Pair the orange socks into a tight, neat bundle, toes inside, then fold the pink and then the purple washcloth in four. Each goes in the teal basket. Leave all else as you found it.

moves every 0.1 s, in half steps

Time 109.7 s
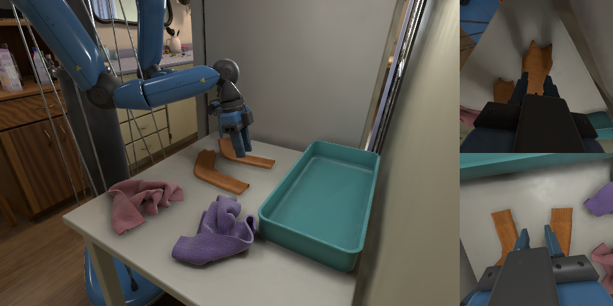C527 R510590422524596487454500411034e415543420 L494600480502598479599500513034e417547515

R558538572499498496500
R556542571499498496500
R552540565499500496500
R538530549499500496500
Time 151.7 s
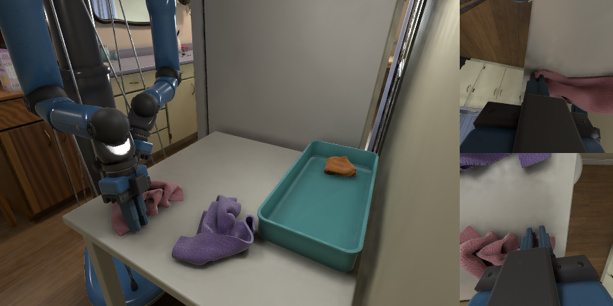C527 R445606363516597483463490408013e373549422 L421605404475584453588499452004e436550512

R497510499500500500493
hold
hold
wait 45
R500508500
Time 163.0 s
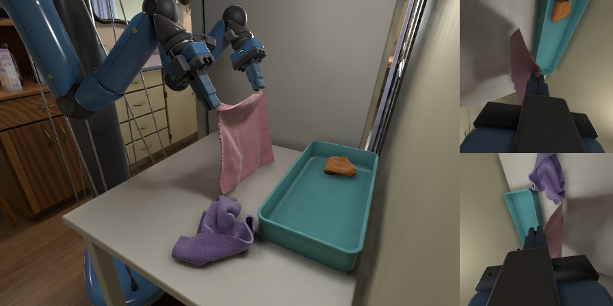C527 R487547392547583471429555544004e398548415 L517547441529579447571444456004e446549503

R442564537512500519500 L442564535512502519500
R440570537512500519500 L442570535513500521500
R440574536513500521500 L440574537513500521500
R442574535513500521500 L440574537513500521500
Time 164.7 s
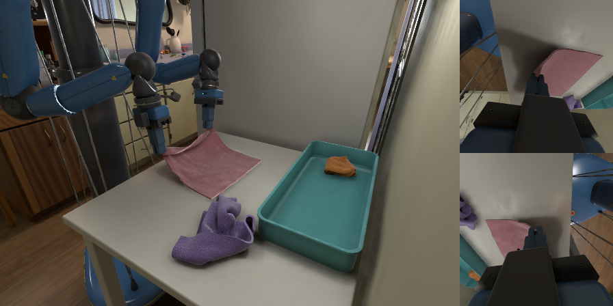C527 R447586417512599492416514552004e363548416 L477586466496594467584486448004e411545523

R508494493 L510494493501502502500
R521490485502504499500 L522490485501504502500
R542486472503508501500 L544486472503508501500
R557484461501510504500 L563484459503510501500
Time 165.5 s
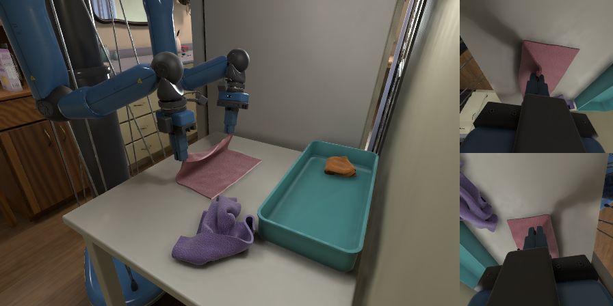C527 R466586404505600496419507559004e386550416 L498586452487595472581494441004e439550507

R554542464508500512500 L559544461510500512500
R549548468511500513500 L552548465511500513500
R542550472511500513500 L543546470511500513500
R535546477511500513500 L538544475511500513500
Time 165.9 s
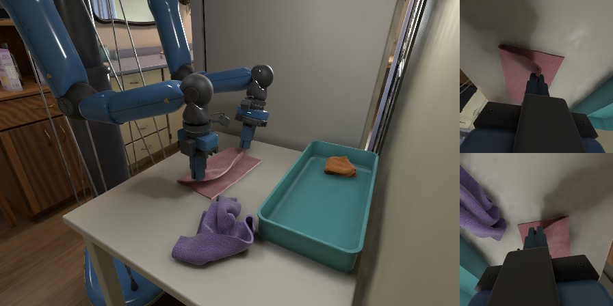C527 R477597397495600504419493559004e402547412 L510596443477595479580507441004e455547497

R528540481508500512500 L531538480510500512500
R521532485507500508500 L524528484507500510500
R514522491504500507500 L516520491504498507500
R509514495503500503500 L509512495503498503500
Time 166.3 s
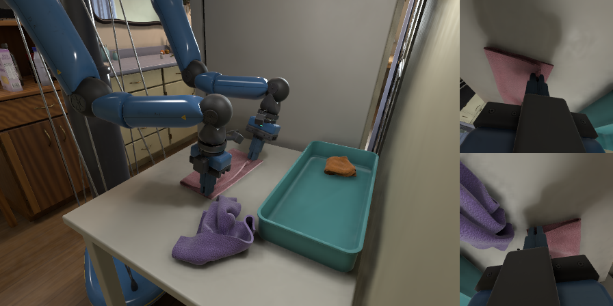C527 R482604393486599510420483558004e412543408 L515603440469594485580516442004e466543491

L504504499503500501500
R500500500500500500500 L500500500
hold
hold
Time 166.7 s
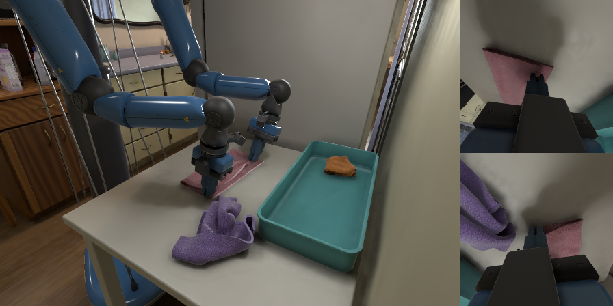C527 R482605393486598510420483558004e413543408 L516604439469594485580517442004e466543490

R500502500500500500516 L500502500500500500516
hold
L500500500
hold
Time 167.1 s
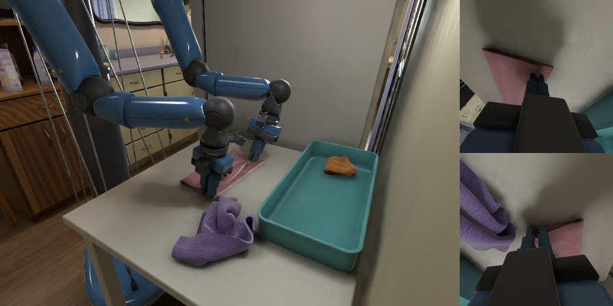C527 R482605393486598510420483558020e413543408 L516604439469594485580517442004e466543490

hold
hold
hold
hold
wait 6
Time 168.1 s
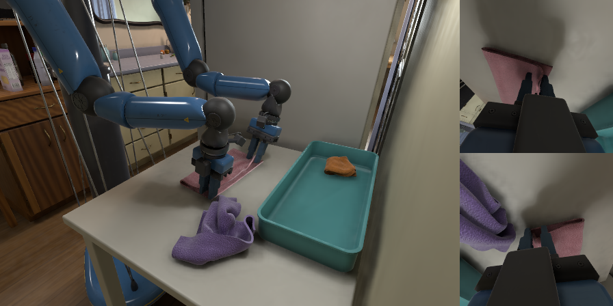C527 R482605393486598510420483558020e413543408 L516604439469594485580517442020e466543490

hold
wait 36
R503498497 L503498497
R510498493 L510498493
R519498486 L519496488
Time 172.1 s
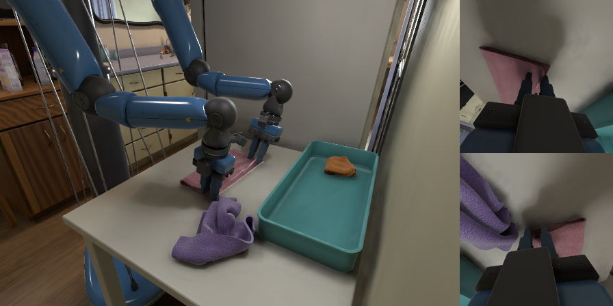C527 R484605392486598510420483558020e415542408 L517604438469594485580517442020e468542489

R524492482 L524492482
R521478481499500498500 L522480483499502498500
R514462479496500495500 L513468488496508495500
R496452466494500487500 L498458501489522487500
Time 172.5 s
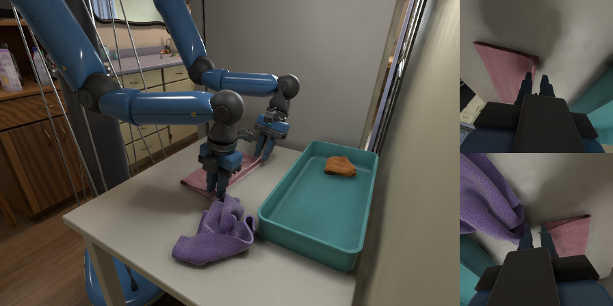C527 R488599387489599509420486558020e418540406 L522599435471595485577513438020e471540487

R474450451490500482500 L485460513485536479509
R457460436490500480500 L479472519484550476500
R449474424489500485500 L477486522486560475518
R449488417491500492500 L479496521488566476500
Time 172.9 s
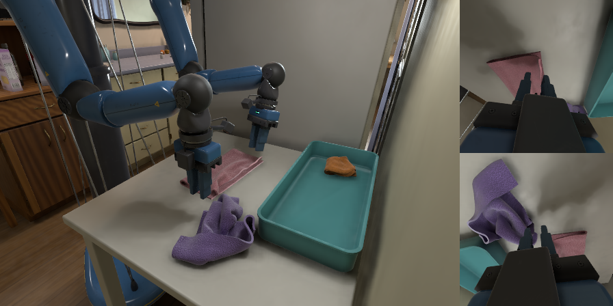C527 R478591372502600501419501558020e407545405 L517593440482597483547493412031e462544492

R451496417491502499500 L483500520491568478518
R450498415492502500500 L485502519492570480500
R448496414494500500500 L483502520492570482500
R445492412494500500500 L481500521495568483500
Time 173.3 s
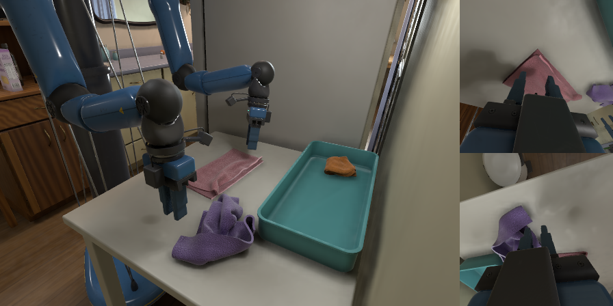C527 R467591353503600496419504559020e402546402 L514594444489598484495483402042e455547497

R444488415 L481502521495568485500
R450488419 L480512523494566487500
R456488428499500503500 L480522523495560491500
R469490449499500504500 L483522520498544494500
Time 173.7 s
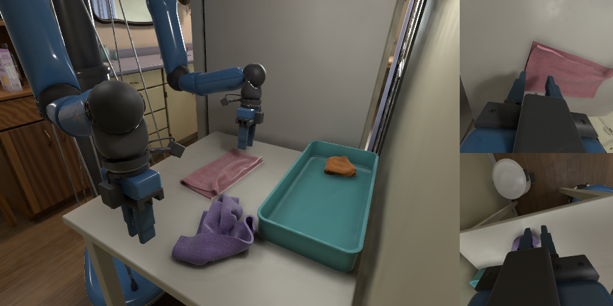C527 R457588337502600495419504559020e401545396 L509597449490598485449482416042e449548500

R480494469 L488518514499528496500
R491498484 L494510508499514498500
R497498497 L499502503
hold
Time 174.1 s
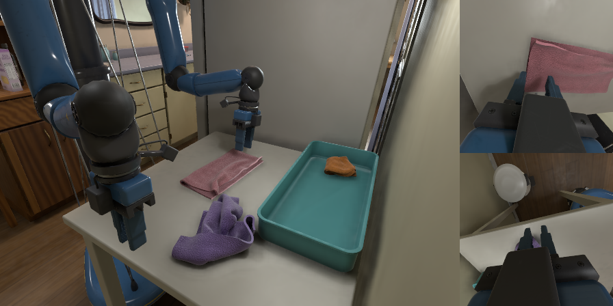C527 R455587334501600495419504559020e401544394 L508599450490598486442482421042e447549502

hold
L502506499
L502516499
L503526497
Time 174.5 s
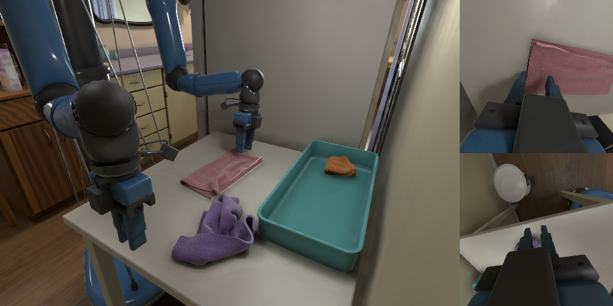C527 R455587334501600495419504559020e401544394 L509601450490598486442483421042e448549502

L505534496
L504530499
L502522499
R500500500 L500512500
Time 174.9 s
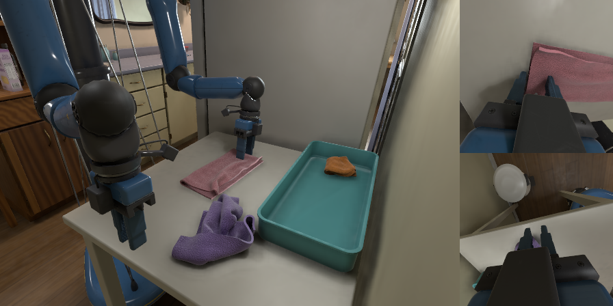C527 R455587334501600495419504559020e401544394 L509606449490599486442483421042e448549501

L499510498500500500490
L499510496500500500490
L496510495498500501490
L493512492
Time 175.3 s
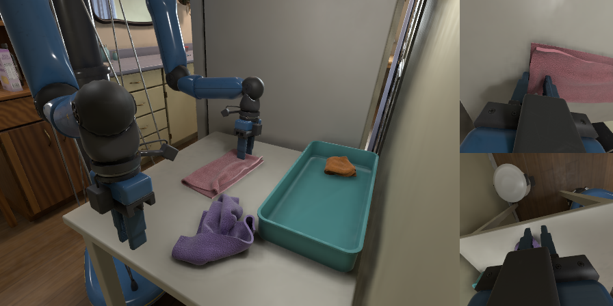C527 R455587334501600495419504559020e401544394 L509607449491599486442484420032e448549501

L489510487499500503490
L487512485499500503490
L487512485496500501490
L489510487497500503490
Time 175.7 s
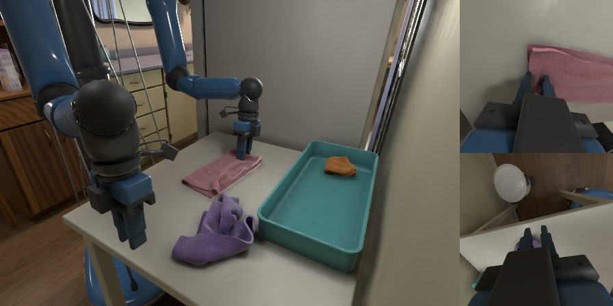C527 R455587334501600495419504559020e401544394 L508607447491599486442484420023e448549501

L491510490499500503490
L494510494498500501490
L498510501500500500492
L499512503501500502492
